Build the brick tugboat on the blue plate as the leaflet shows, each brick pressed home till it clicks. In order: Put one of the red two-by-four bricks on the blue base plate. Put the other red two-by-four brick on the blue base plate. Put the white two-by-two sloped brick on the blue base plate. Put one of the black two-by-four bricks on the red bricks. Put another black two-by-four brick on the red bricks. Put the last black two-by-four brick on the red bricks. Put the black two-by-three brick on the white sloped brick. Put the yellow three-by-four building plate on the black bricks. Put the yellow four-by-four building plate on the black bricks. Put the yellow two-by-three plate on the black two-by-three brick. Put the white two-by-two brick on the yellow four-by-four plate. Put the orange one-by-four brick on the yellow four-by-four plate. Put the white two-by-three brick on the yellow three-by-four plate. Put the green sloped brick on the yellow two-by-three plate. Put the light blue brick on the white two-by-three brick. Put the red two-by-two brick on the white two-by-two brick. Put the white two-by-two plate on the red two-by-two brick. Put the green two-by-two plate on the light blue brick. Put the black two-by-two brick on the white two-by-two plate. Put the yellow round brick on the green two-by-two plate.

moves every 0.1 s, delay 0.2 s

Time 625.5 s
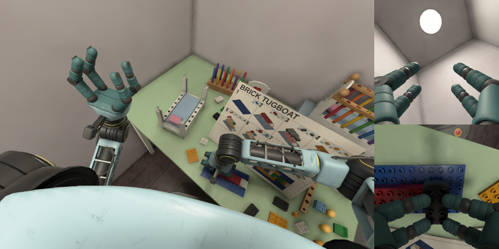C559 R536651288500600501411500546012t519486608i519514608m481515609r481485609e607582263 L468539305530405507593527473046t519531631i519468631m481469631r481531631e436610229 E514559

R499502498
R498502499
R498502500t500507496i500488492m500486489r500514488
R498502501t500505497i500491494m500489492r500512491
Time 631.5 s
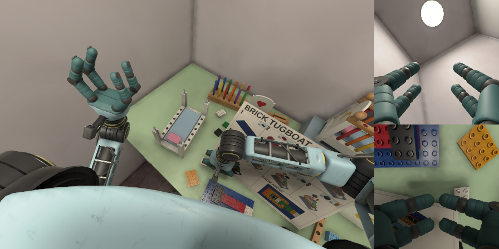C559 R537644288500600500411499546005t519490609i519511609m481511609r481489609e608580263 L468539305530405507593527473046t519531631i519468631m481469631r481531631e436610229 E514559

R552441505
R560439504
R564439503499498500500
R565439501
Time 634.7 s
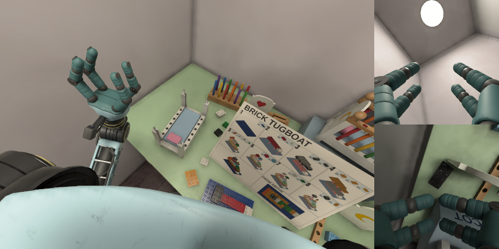C559 R678634245500600500406500535005t519490609i519511609m481511609r481489609e628544198 L468539305530405507592527473046t519531631i519468631m481469631r481531631e436610229 E514559

R500520500500498500500
R500530500500497500500
R500534500500496499500
R500536501500496499500
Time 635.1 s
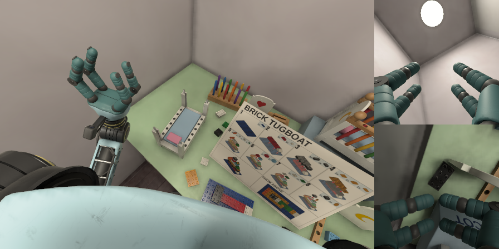C559 R678637245500600500406500534005t519490609i519511609m481511609r481489609e628545200 L468539305530405507593527473046t519531631i519468631m481469631r481531631e436610229 E514559

R499535501500496499500
R499532500500497500500
R500527500500497500500
R500518499
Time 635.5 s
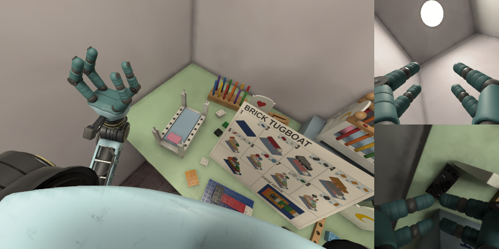C559 R678649245500600500405500530005t519490609i519511609m481511609r481489609e630548205 L468539305530405507592527473046t519531631i519469631m481469631r481531631e436610229 E514559

hold
hold
hold
hold
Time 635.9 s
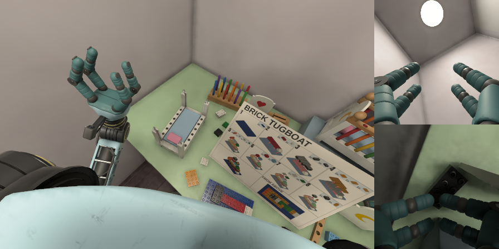C559 R678654245500600500404500528005t519490609i519511609m481511609r481489609e631551209 L468539305530405507592527473046t519531631i519468631m481469631r481531631e436610229 E514559

R499505500
R499509500
R499511500
R499510500
R499507500
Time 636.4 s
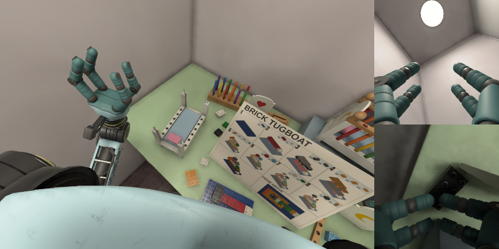C559 R678655245500600500404500528005t519490609i519511609m481511609r481489609e631551210 L468539305530405507593527473046t519531631i519468631m481469631r481531631e436610229 E514559

R499505500
hold
R499502500
hold
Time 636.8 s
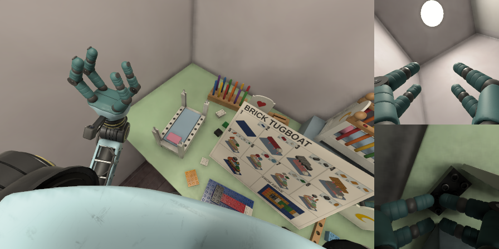C559 R678658245500600500404500528005t519490609i519511609m481511609r481489609e631553211 L468539305530405507592527473046t519531631i519468631m481469631r481531631e436610229 E514559

Rt500505500i500495500m500495500r500505500
hold
Rt500505500i500495500r500505500
Rt500502498i500496497m500497498r500503498
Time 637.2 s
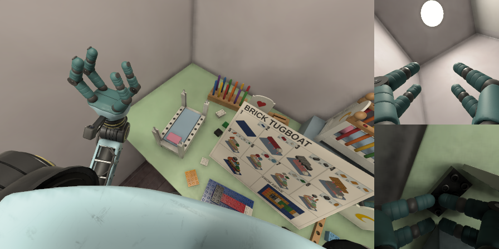C559 R678658245500600500404500528001t519492609i519509609m481509609r481491609e631553212 L468539305530405507593527473046t519531631i519468631m481469631r481531631e436610229 E514559

Rr500503497
hold
R500500500
R500497500t500503498
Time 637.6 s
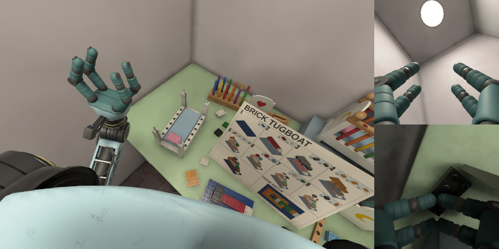C559 R678658245500600500404500528000t519492609i519508609m481507608r481494608e631553212 L468539305530405507593527473046t519531631i519468631m481469631r481531631e436610229 E514559

R500492500
R499487500
R499483499t500504497i500494496m500496497r500503497
R499483500
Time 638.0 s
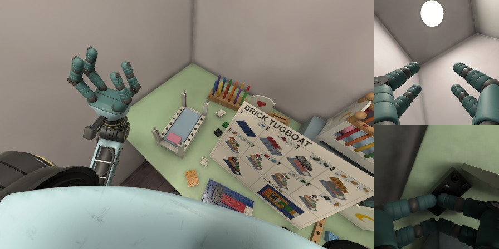C559 R678657245500600500404500528000t519492609i519508609m481507608r481494608e631552211 L468539305530405507592527473046t519531631i519468631m481469631r481531631e436610229 E514559

R500486499t500505497i500493495m500495496r500505496
hold
Ri500492494m500495496r500506496
hold
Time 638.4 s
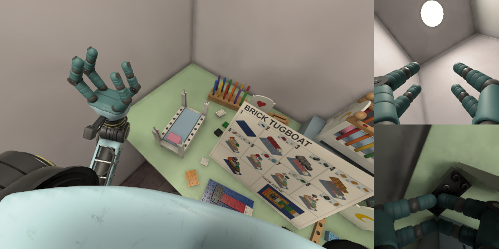C559 R678652245500600500404500528000t519492609i519508609m481506607r481494607e631550208 L468539305530405507593527473046t519531631i519468631m481469631r481531631e436610229 E514559

Rt500506496i500490493m500493496r500507496
hold
Rt500507495i500489491m500492494r500507494
Ri500488491r500508494
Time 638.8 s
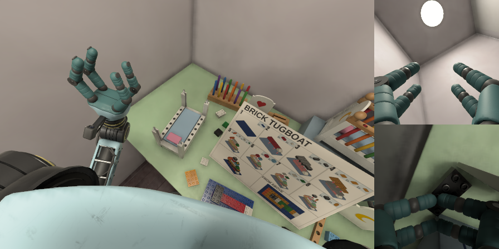C559 R678651245500600500404500528000t519493609i519508610m481506607r481495608e630549207 L468539305530405507593527473046t519531631i519468631m481469631r481531631e436610229 E514559

R499493500t500508494i500487490m500491493r500509493
R499479500
R499458500i500486488m500490492r500510492e495487476
R499437500e490485467
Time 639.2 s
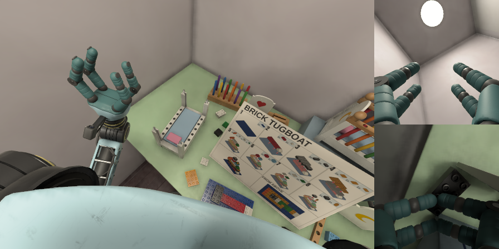C559 R678650245500600500404500528000t519493609i519508610m481505607r481495608e630549207 L468539305530405507592527473046t519531631i519468631m481469631r481531631e436610229 E514559

R499427500t500508494i500485486m500489491r500511491e488486467
R499426500e489486473
R500436499i500483485r500512490e491490480
R499450499t500509494i500483484m500488490
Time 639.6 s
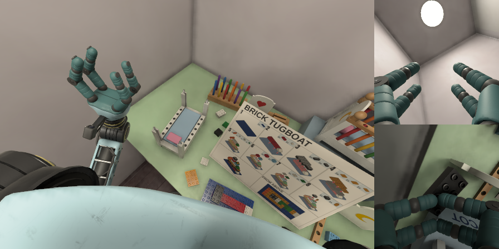C559 R678630246500600501404500528000t519493608i519509610m481505607r481495607e628544198 L468539305530405507593527473046t519531631i519469631m481469631r481531631e436610229 E514559

R499466499
Rt500510492i500482482m500487488r500513488
hold
Ri500481480m500486487r500514487
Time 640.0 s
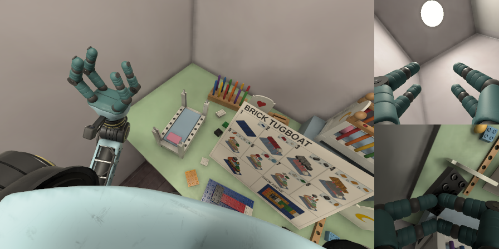C559 R678614245500600500404500528000t519493608i519509611m481505607r481495607e625542192 L468539305530405507593527473046t519531631i519468631m481469631r481531631e436610229 E514559

hold
Rt500510492i500480479r500515486
Ri500480478m500485486 B499500500
B495505500
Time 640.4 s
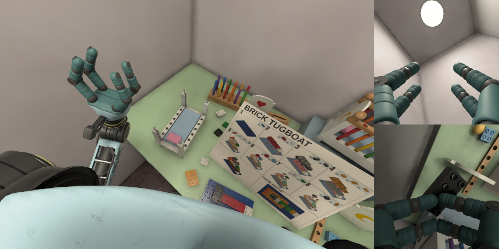C559 R677613245500600500404500528000t519494608i519509611m481505607r481495607e625542192 L468539305530405507593527473046t519531631i519468631m481469631r481531631e436610229 E514559

Rt500511492i500479476m500484485r500516485 B487513500
B477523500
R496497498500500499500t500509493i500482481m500483483r500517483 B468531500
Rm500483484 B462538500
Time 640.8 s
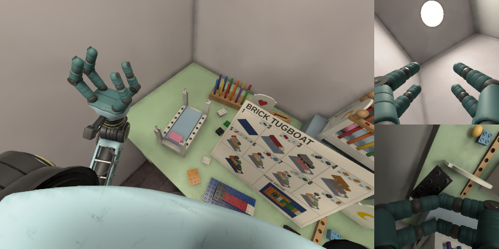C559 R677614245499600500404499528000t519496605i519505608m481505607r481495607e625541192 L468539305530405507592527473046t519531631i519469631m481469631r481531631e436610229 E514559

B457543500
B455546500
B454546500
B456544500
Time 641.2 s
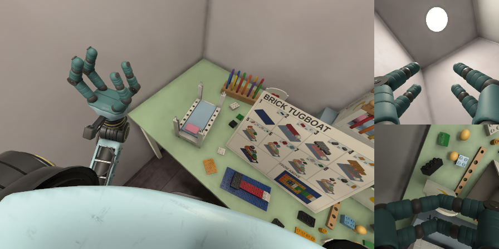C559 R677613245500600500404500528000t519497605i519505609m481505607r481495607e628542194 L468539305530405507592527473046t519531631i519468631m481469631r481531631e439610231 E514559

Rt500507496i500485486m500487488r500513488 B460540500
Rt500504498i500490490m500491492r500509491 B466534500
Rt500501500i500494494m500496496r500504495 B474526500
Rt500497502i500499497m500501499r500500499 B483517500
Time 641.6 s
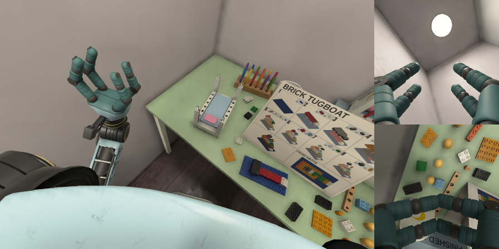C559 R678613245500600500404500528000t519496605i519506609m481505607r481495607e628542194 L468539305530405506593527473046t519531631i519468631m481469631r481531631e439610231 E514559

Rt500496502i500501499m500503500r500498500 B492508500
Rt500496502i500501499r500498500
hold
Rt500503498i500493494m500494495r500506495
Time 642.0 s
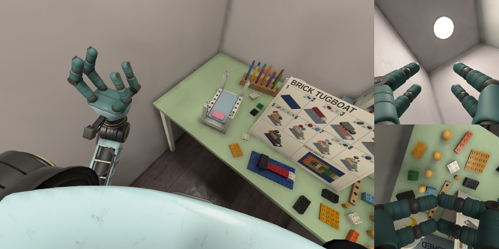C559 R678613245501600500404500528000t519493606i519507609m481508607r481493608e626542193 L469539305530405507593527473046t519531631i519468631m481469631r481531631e437610229 E514559

R498500500t500509493i500486487m500486488r500514488
Rt500499502i500500502m500501503r500499503
Rt500497502i500504502m500504503r500496503
Rt500496502i500503502m500504502r500496502
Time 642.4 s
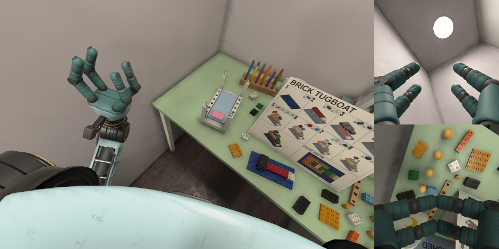C559 R678613245500600500404500528000t519494606i519505606m481505605r481495606e625542192 L468539305530405507593527473046t519531631i519468631m481469631r481531631e436610229 E514559

Rt500500499i500499498m500499498r500501498
Rt500506494i500489491m500490491r500510491
Rt500511490i500483484m500483484r500517484
Ri500486486m500486487
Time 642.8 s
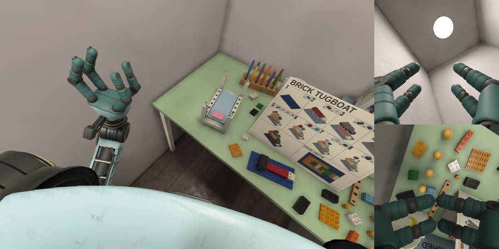C559 R677613245500600500404500528000t519491607i519507607m481508607r481492607e625542192 L468539305530405507593527473046t519531631i519468631m481469631r481531631e436610229 E514559

Rt500505496i500492492m500491492r500509492
R499500500t500502499i500496497m500496497r500504496
R497494501t500499501i500501500m500501500r500500499
R495489503t500496503i500505503m500505503r500495503
R486497509t500496502i500505502m500505502r500495502
R477511516
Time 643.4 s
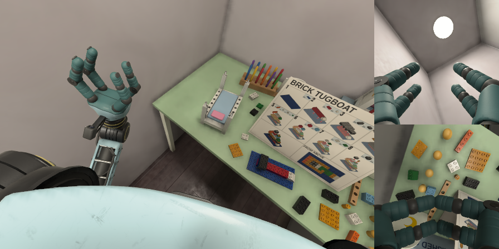C559 R677612245500600500404500528000t519492606i519505606m481507605r481494606e625541192 L468539305530405507592527473046t519531631i519468631m481469631r481531631e436610229 E514559

R463531525t500504497i500495496m500495496r500506496
R453545533t500510492i500486488m500486488r500514488
R445554538t500513490i500483484m500482484r500518484
R442557539t500508493i500488489m500487489r500512489
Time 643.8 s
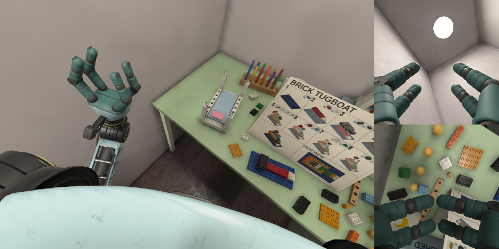C559 R669617251501600500404501528000t519491606i519506605m481508605r481493606e625541192 L468539305530405507593527473046t519531631i519468631m481469631r481531631e436610229 E514559

R440558540t500504497i500493495m500492495r500508494
R441557539t500501499i500497498m500497498r500503497
R446554536t500498502i500502502m500501501r500499501
R454550530t500495503i500506504m500506503r500494503
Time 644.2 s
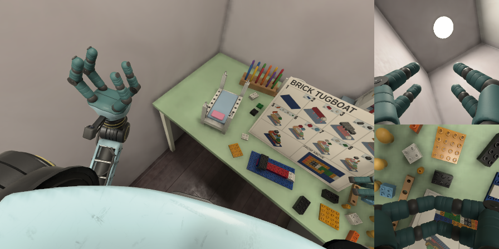C559 R651635264501600499404501528000t519493605i519503604m481505604r481495604e628544199 L468539305530405507593527473046t519531631i519468631m481469631r481531631e436610229 E514559

R468543521i500506503
R481537512t500499500i500502500m500502500r500499500
R492528505t500507495i500491493m500491493r500509493
R497520501t500512490i500483485m500483485r500517485
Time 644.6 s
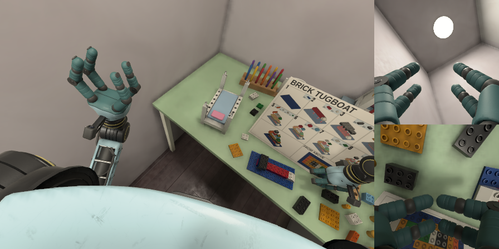C559 R637651273500600499404500528004t519488607i519508607m481510607r481490607e631551211 L468539305530405507593527473046t519531631i519468631m481469631r481531631e436610229 E514559

R499513500t500511491i500484486m500484486r500516486
R499508500t500506496i500491493m500490493r500510493
Rt500503498i500496497m500495497r500505496
R500502499t500500501i500500501m500499500r500501500
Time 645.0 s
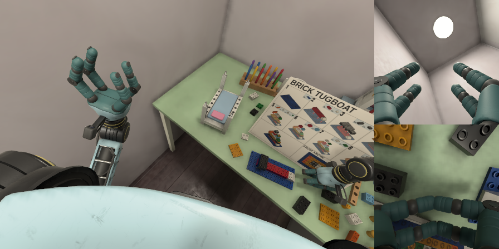C559 R636658274500600500404500528000t519493604i519503603m481505603r481495603e632554216 L468539305530405507592527473046t519531631i519468631m481469631r481531631e436610229 E514559

Rt500497502i500504502m500504502r500497502
Rt500495503i500506503m500506503r500494503
Ri500505503
Rt500503498i500496497m500496497r500504497
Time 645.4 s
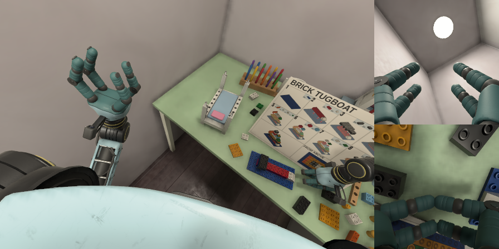C559 R636658274500600500404500528000t519491606i519505605m481508605r481493606e632554216 L468539305530405507593527473046t519531631i519469631m481469631r481531631e436610229 E514559

Rt500510492i500487489m500486489r500514489
Rt500513489i500483484m500482484r500518484
Rt500509493i500488488m500487488r500513488
Rt500502498i500496496m500495495r500505495
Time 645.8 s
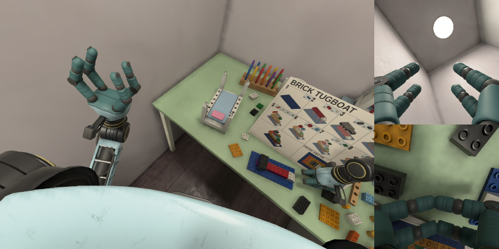C559 R636658274500600500404500528000t519493604i519503603m481506603r481495604e632554216 L468539305530405507593527473046t519531631i519468631m481469631r481531631e436610229 E514559

Rt500494503i500508504m500506503r500493503
Rt500490504i500514506m500512505r500487505
Rt500491504i500513506m500512505r500488505
Rt500495502m500507503r500493503
R499499500t500500501i500503501r500498501
R499496500i500500501m500499501r500501501
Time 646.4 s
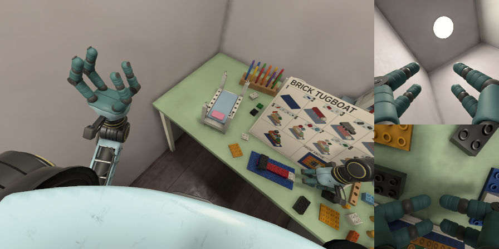C559 R636658274500600500404500528013t519485608i519513608m481514607r481486608e632554216 L468539305530405507593527473046t519531631i519468631m481469631r481531631e436610229 E514559

R499490500t500497500i500503500m500503501r500497500
R499482499500504500500t500497500
R498476498500510500500i500502500m500502500r500498500
R496476496500522500500
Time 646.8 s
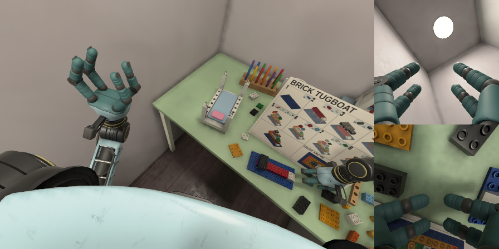C559 R636657274500600500404500528017t519484609i519516609m481516609r481484609e632554215 L468539305530405507593527473046t519531631i519468631m481469631r481531631e436610229 E514559

R495480494500533500500t500501500
R493487493500541500500
R493495493500543500500i500499500
R494505493500539500500m500499500r500501500
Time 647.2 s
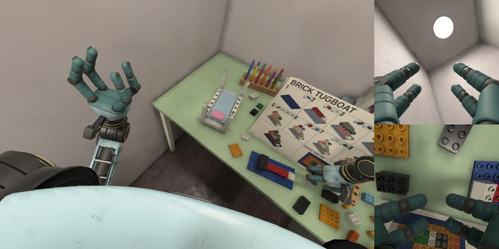C559 R635649273500600500411500546021t519481609i519519609m481518609r481482609e631550211 L468539305530405507593527473046t519531631i519468631m481469631r481531631e436610229 E514559

R495514495500531501500
R497520496500520501500
R498520498500511500500
R499514499
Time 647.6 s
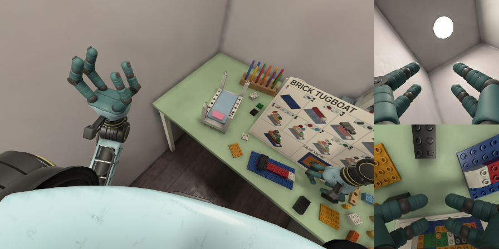C559 R633649271500600500440500580020t519482609i519518609m481518609r481482609e631550210 L468539305530405507593527473046t519531631i519468631m481469631r481531631e436610229 E514559

hold
hold
hold
hold
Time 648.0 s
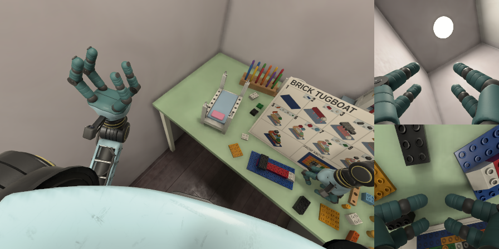C559 R633654271500600500448500585020t519482609i519518609m481518609r481482609e631551211 L468539305530405507592527473046t519531631i519468631m481469631r481531631e436610229 E514559

E487500
E460499
E426497
E394496
E374495
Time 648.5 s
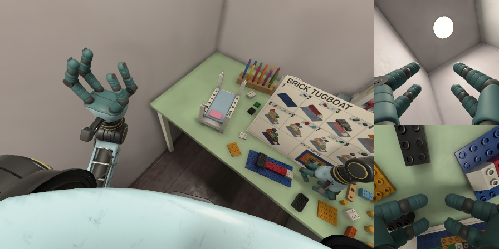C559 R631654277500600500444500583020t519482609i519518609m481518609r481482609e632551217 L465539303529405508594527478046t519531631i519468631m481469631r481531631e436610226 E511559

E369495
E381496
E407497
E443498
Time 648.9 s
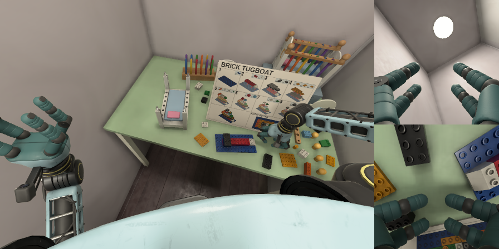C558 R597655329500600500412500548020t519482609i519518609m481518609r481482609e625552277 L437539277522405521594527523046t519531631i519468631m481469631r481531631e447610194 E484558

hold
hold
hold
hold
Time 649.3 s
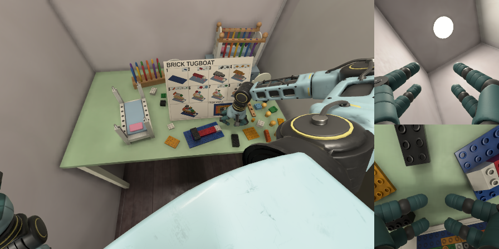C557 R562655352500600500402500518020t519482609i519518609m481518609r481482609e605552311 L427540253515405527582527551046t519531631i519469631m481469631r481531631e462610178 E466557

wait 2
R500489494500499500500
R502479487500498500500
R504476471500495501500
R507483455500492500500e520483471 Le500500501
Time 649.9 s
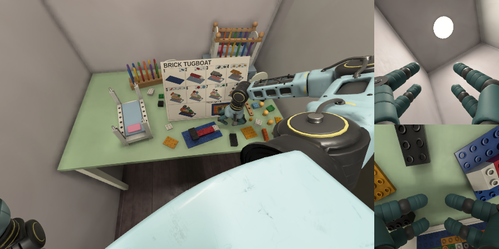C557 R561654352500600500401500517020t519482609i519518609m481518609r481482609e605552312 L427540252515405527581527552046t519531631i519468631m481469631r481531631e462610177 E466557

R507495447500490500500
R507507449499490500500
R505518462499493500500
R503524477499496500500
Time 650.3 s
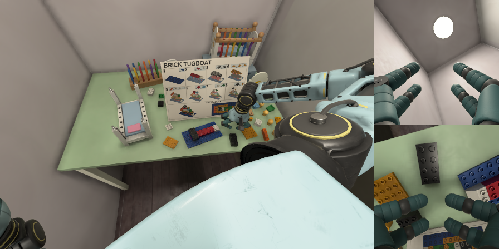C557 R563648341500600501400500510020t519482609i519518609m481518609r481482609e610546304 L427540252515405527581527552046t519531631i519469631m481469631r481531631e462610178 E466557

R501520489
hold
R500505498
hold
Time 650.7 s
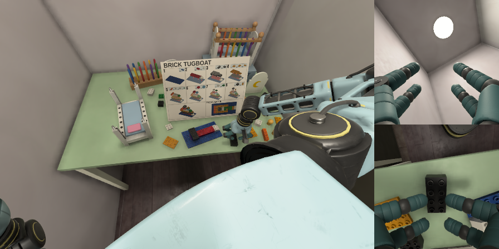C557 R564654331500600500400500503020t519482609i519518609m481518609r481482609e611546303 L427540252515405527581527552046t519531631i519468631m481469631r481531631e463610178 E466557

hold
hold
R500505500500499500500
R500509499
R500511499
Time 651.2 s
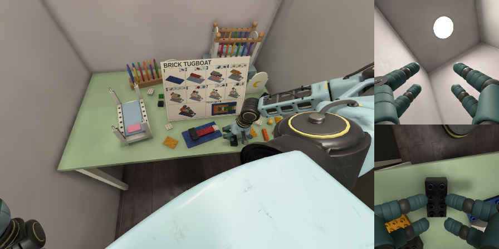C557 R564655331500600500400500503020t519482609i519518609m481518609r481482609e611546304 L427540252515405527581527552046t519531631i519468631m481469631r481531631e463610178 E466557

R500510500
R500508500
R500506500
hold
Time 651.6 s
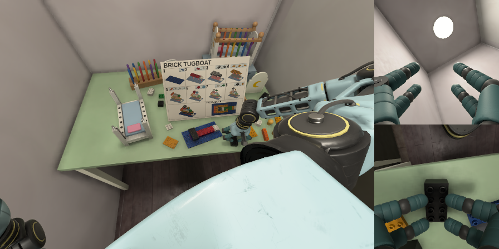C557 R564658331500600500400500502020t519482609i519518609m481518609r481482609e610547305 L427540252515405527581527552046t519531631i519469631m481469631r481531631e463610178 E466557

hold
hold
Rt500505500i500495500m500495500r500505500
hold
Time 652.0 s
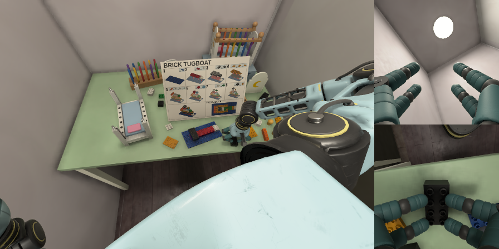C557 R564659331500600500400500502020t519482609i519518609m481518609r481482609e609548306 L427540252515405527581527552046t519531631i519468631m481469631r481531631e463610178 E466557

Rt500499500i500499500m500499500r500501500
Rt500500499i500498498m500497498r500503498
Rt500500498i500498497m500497497r500503497
R500499500t500504498i500495497m500494497r500506497
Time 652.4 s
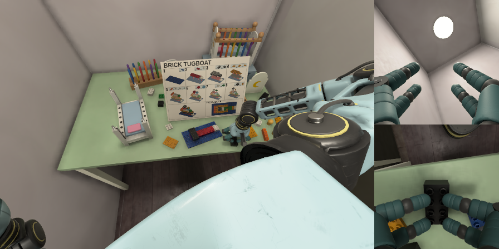C557 R564659331500600500400500502014t519485609i519515609m481515609r481485609e610548306 L427540252515405527581527552046t519531631i519468631m481469631r481531631e463610178 E466557

R500495499t500504498i500494497m500493496r500507496
R500489499r500508496
R499485499t500504498i500493496m500492495r500509495
R500483499t500505498m500491495
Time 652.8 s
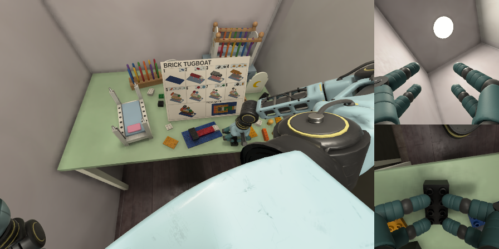C557 R564658331500600500400500502013t519485608i519514608m481515609r481485609e610548305 L427540252515405527581527552046t519531631i519468631m481469631r481531631e463610178 E466557

R500485500t500505497i500492495m500491494r500510494
R500489500t500506497i500491495m500490494
Rt500506496i500490494m500489493r500511493
Ri500490493r500512492
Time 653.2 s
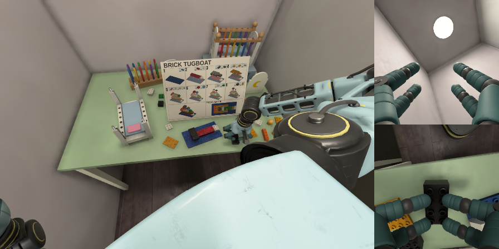C557 R564652331500600500400500502013t519486608i519514608m481515609r481485609e611545303 L427540252515405527581527552046t519531631i519468631m481469631r481531631e463610178 E466557

Ri500489493m500488492
Rt500507495i500489492m500487491r500513491
Ri500488492
R498495500t500508495i500487491m500486490r500514490
R494484500500499500500t500508494i500487490
R483476503500496500500t500509494m500485489r500515489
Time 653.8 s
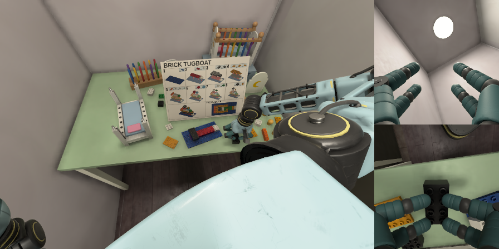C557 R564651331500600500400500502012t519486608i519514609m481515609r481485609e612545302 L427540252515405527581527552046t519531631i519468631m481469631r481531631e463610178 E466557

R468475505500491500500
R449478509500486500500
R432482512500482501500
R425485513500480500500
